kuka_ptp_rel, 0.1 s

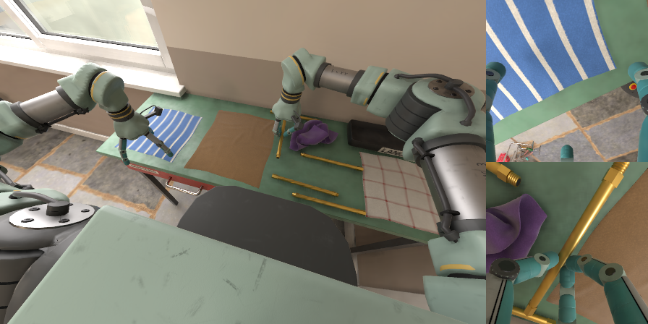R joints 92 7 -98 71 -116 100 122, 559 8 789, 0 0 -100, -1 100 0, 7, tips 0 -20 146, 6 4 146, -6 4 146. L joints 37 83 -36 120 -132 115 -94, 347 446 790, 0 0 -100, 0 -100 0, 142, tips 0 82 147, 71 -41 147, -71 -41 147. Torso joints 223. Base. Head 16 56. Camera 93 23 1247, 53 16 -83, 28 -96 0

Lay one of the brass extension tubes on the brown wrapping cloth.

R: GRIP(0.0)
